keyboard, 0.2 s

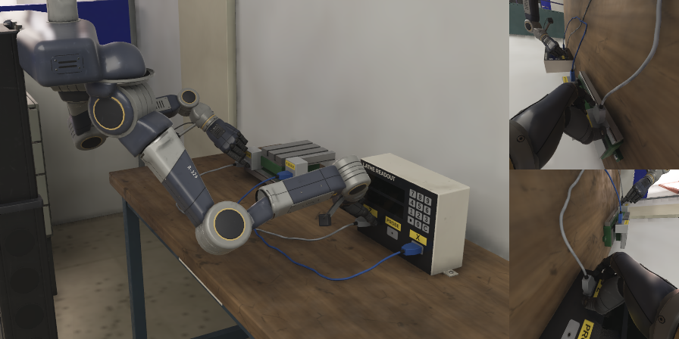R 255 644 1481, 62 71 33, -52 6 85, 31, tips 16 14 124, 15 79 125, 7 43 70, -10 40 60, -22 40 54. L -41 643 1909, 61 72 32, -39 -7 92, 31, tips 17 -15 124, 15 -79 126, 6 -44 69, -10 -41 60, -22 -40 54. Base. Camera 702, 0 33 94, 100 1 0

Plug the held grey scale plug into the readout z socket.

R> a1 r1 s1 middle 0 0 3 little 0 1 3 L> a1 r1 s1 middle 0 0 3 ring 0 0 2 little 1 1 4
